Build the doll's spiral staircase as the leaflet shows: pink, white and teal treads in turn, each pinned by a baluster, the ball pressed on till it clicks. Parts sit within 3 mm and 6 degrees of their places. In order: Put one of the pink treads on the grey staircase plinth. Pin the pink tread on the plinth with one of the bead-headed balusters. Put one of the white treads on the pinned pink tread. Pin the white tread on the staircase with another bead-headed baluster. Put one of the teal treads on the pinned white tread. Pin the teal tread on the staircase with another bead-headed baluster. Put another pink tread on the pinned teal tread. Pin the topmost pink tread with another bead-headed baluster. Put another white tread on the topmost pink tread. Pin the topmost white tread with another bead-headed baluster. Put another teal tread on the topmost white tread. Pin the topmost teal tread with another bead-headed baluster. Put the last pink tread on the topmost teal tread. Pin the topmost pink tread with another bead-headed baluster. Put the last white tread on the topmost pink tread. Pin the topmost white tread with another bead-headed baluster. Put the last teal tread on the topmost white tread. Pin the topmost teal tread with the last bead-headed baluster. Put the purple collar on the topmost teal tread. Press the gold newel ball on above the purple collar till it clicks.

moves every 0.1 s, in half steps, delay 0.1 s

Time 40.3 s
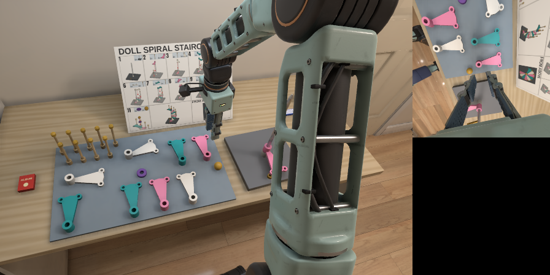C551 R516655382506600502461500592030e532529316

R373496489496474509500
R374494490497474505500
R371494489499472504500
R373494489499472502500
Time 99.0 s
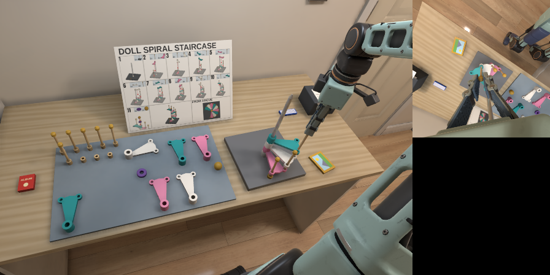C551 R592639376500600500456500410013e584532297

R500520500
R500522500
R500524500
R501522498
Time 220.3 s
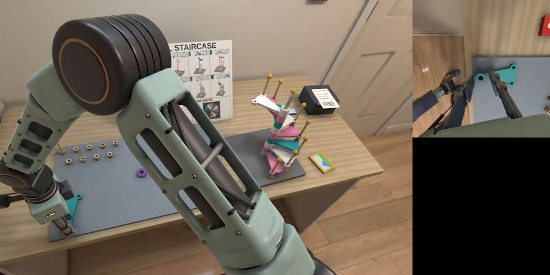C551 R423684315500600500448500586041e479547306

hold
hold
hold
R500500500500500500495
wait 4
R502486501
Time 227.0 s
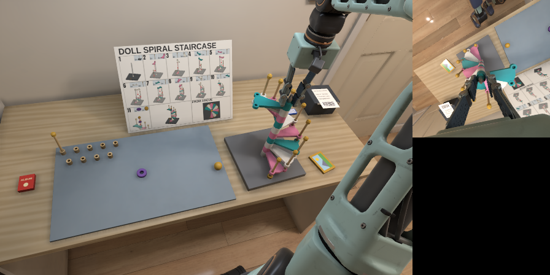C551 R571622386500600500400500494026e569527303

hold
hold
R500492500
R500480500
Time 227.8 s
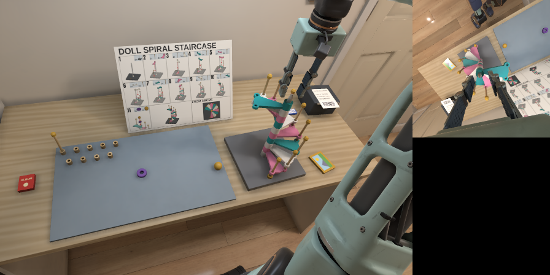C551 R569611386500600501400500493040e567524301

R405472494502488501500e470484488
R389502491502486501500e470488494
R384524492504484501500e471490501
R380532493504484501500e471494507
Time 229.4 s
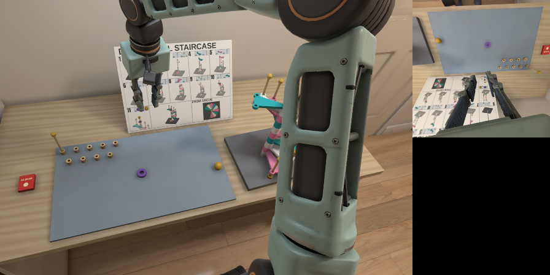C551 R469630380495599510413500451030e534529317

R384534492505486503500
R382536492505484503500e434546530
R382536492505486503500e433552528
R384534492505486505500
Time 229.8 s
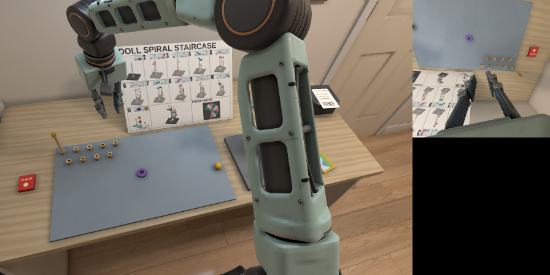C551 R446637379492599512418501443030e519539324

R384534492505484505500
R382534494503484505500
R386536495503486503500
R394538495505486503500
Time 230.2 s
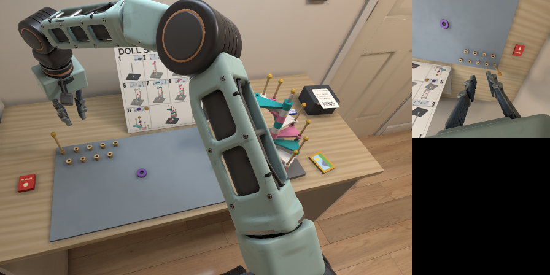C551 R417646377488598513426500433030e501552328

R412538496505488503500
R442534499503492503500
R468526502
R489518503
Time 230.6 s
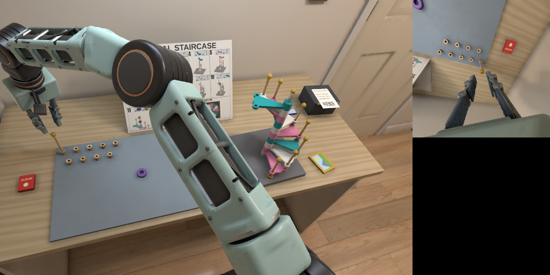C551 R400654376486598513431500427030e486566326

R499510502501500502500
R502504501
hold
R500500500
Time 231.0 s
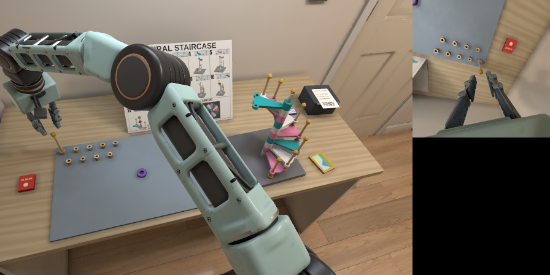C551 R400656376485598514431500427030e485568326

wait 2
R500510500
R498522499
R498534499
R498536499
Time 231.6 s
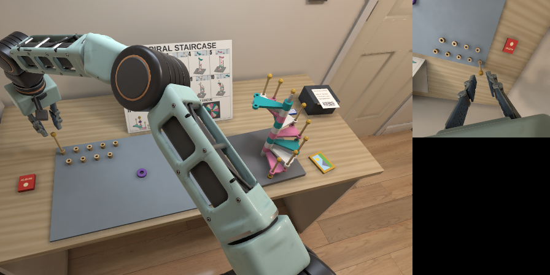C551 R399658376485598514431500427030e484569326

R500528500
R500516500
R500506500
hold
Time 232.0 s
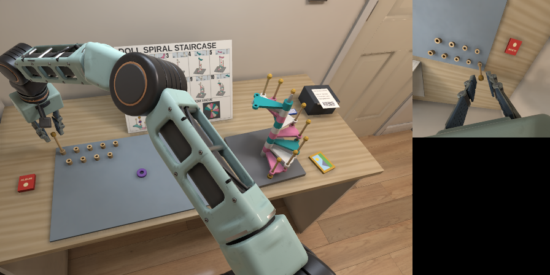C551 R399664377485598514431500427030e484572327

R500500500500500500479
hold
hold
hold
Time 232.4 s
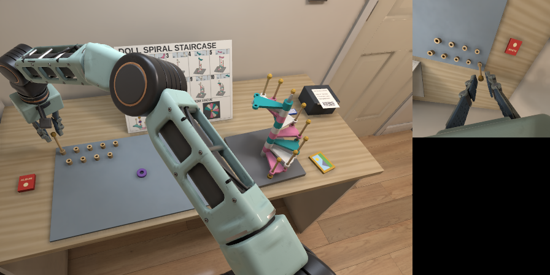C551 R399664376485598514431500427020e483572327

hold
hold
R500500500500500500495
R500500500500500500504
hold
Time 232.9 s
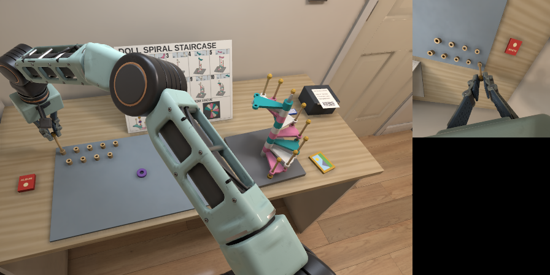C551 R399664376485598514431500427013e483572327

hold
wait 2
R500486500e507498504
R504470501
R520448503
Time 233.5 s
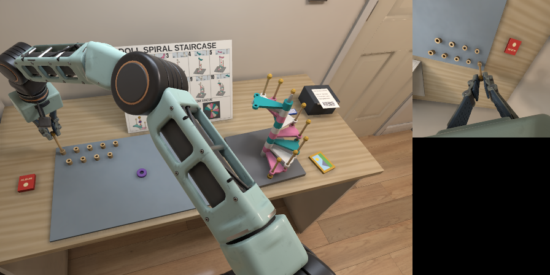C551 R399662376485598514431500427013e484572327

R540432506
R570428510
R598434513
R612444515498502499500
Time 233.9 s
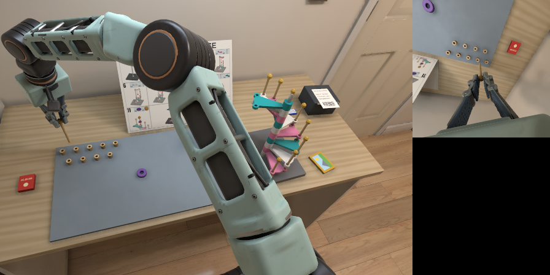C551 R411648378485598515431501427013e493560328

R616450516e598434499
R616452516e597442494
R620452517e593446485
R620452517498502499500e589450478
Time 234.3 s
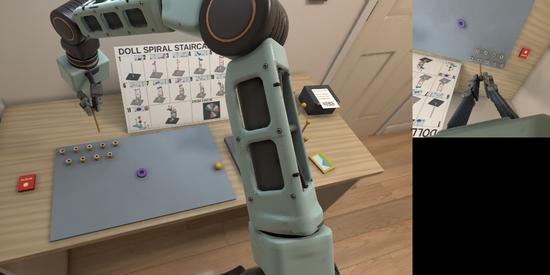C551 R437637381485598515431500428013e515543327

R616454516e584456472
R618454516e578460469
R620454517e575466466
R618454516498502499500e572470463
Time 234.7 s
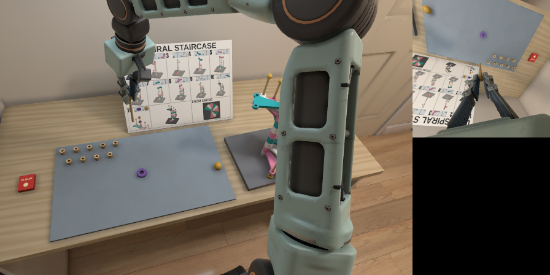C551 R459628384485598515430500428013e534533320

R617454518e566474461
R619454519e560476460
R618454516e556482461
R618454516501502498500e551484462
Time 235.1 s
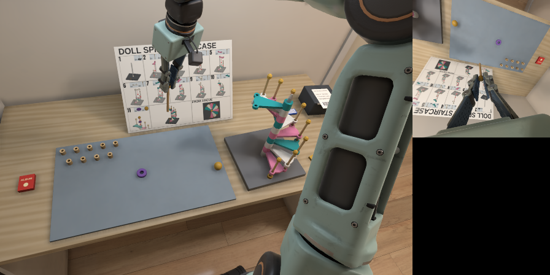C551 R489617388485598515430500429013e549526311

R618454516
R617454518
R619454519498502499500
R620454517
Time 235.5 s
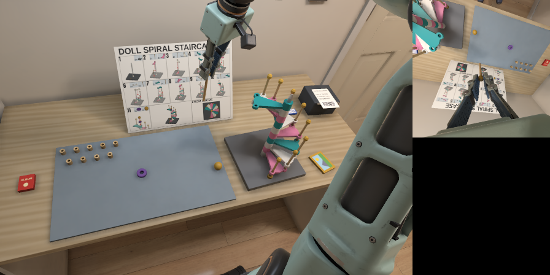C551 R515606391485598515429500430013e560523303

R614456515e538506483
R609460516e538510489
R603466517e533510494
R582482511501502498500e523510498
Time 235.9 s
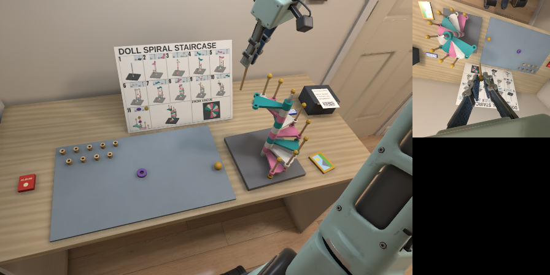C551 R540596394485598515429500430013e568524299

R554496508501502498500
R528506505
R510512503
R500510500
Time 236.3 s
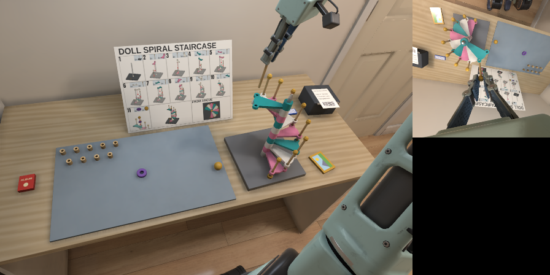C551 R551596396485598515428500431013e572526298

hold
hold
hold
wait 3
R501510498
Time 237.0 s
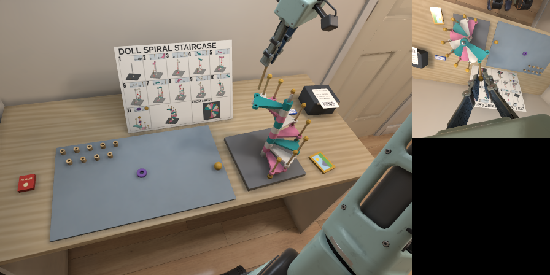C551 R550597396486598515428500431013e572526298

R502518499
R502522499
R501522498
R500520500
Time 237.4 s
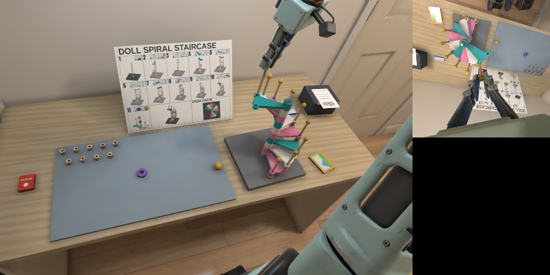C551 R551600395486598515428500431013e573526298

R500520500
R500524500
R500524500
R500524500
